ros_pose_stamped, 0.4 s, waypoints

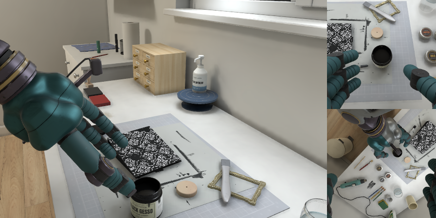R 736 63 515, 0 0 -100, 0 100 0, 202, tips 0 -119 232, 37 116 235, 0 116 235, -37 116 235. L 719 138 143, 45 40 -80, 68 -73 1, 101, tips 0 66 232, 37 -63 234, 0 -63 234, -37 -64 234. Camera 964 -273 465, -30 87 -39, 95 32 0
right_pose: {position: {x: 0.7357, y: 0.0629, z: 0.5148}, orientation: {x: 0.001, y: -1.000, z: 0.001, w: 0.001}}
right_gripper: {position: 0.2017}
right_thumb: {thumb_x: 0.0000, thumb_y: -0.1191, thumb_z: 0.2321}
right_index: {index_x: 0.0368, index_y: 0.1164, index_z: 0.2347}
right_middle: {middle_x: 0.0000, middle_y: 0.1164, middle_z: 0.2347}
right_ring: {ring_x: -0.0368, ring_y: 0.1164, ring_z: 0.2347}
left_pose: {position: {x: 0.7189, y: 0.1375, z: 0.1433}, orientation: {x: -0.881, y: -0.349, z: -0.299, w: 0.111}}
left_gripper: {position: 0.1008}
left_thumb: {thumb_x: 0.0000, thumb_y: 0.0659, thumb_z: 0.2316}
left_index: {index_x: 0.0368, index_y: -0.0632, index_z: 0.2342}
left_middle: {middle_x: 0.0000, middle_y: -0.0632, middle_z: 0.2343}
left_ring: {ring_x: -0.0368, ring_y: -0.0635, ring_z: 0.2344}

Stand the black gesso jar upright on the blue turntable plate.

right_pose: {position: {x: 0.7363, y: 0.0634, z: 0.5150}, orientation: {x: 0.001, y: -1.000, z: 0.000, w: 0.000}}
right_thumb: {thumb_x: 0.0000, thumb_y: -0.1190, thumb_z: 0.2321}
left_pose: {position: {x: 0.7254, y: 0.1409, z: 0.1324}, orientation: {x: -0.881, y: -0.349, z: -0.299, w: 0.111}}
left_gripper: {position: 0.1011}
left_thumb: {thumb_x: 0.0000, thumb_y: 0.0662, thumb_z: 0.2316}
left_index: {index_x: 0.0369, index_y: -0.0642, index_z: 0.2343}
left_ring: {ring_x: -0.0369, ring_y: -0.0641, ring_z: 0.2345}
